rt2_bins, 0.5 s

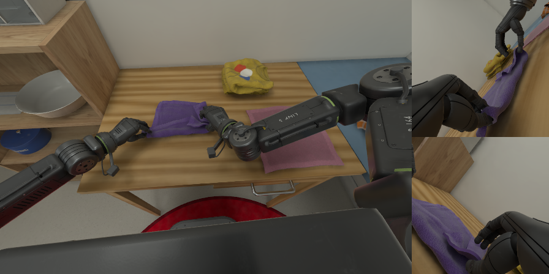R 462 -38 828, 46 26 -85, 80 29 52, 26, tips 12 20 105, 17 59 105, 3 58 105, -11 59 102, -23 60 91. L 450 165 812, 46 -37 -81, -53 62 -58, 0, tips 13 -32 106, 20 -46 106, 4 -42 107, -11 -38 102, -23 -40 92. Base. Head -6 57. Camera 122 -6 1265, 54 -5 -84, -10 -100 0

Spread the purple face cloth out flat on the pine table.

0 113 124 169 124 142 130 173 128 128 128 128 128 128 128 128 128 128 128 128 128 128 128 128 128 128 128 128 128 255 128 128 128 128 128 128 128 128 128 128 128 128 128 128 128 128 128 128 128 128
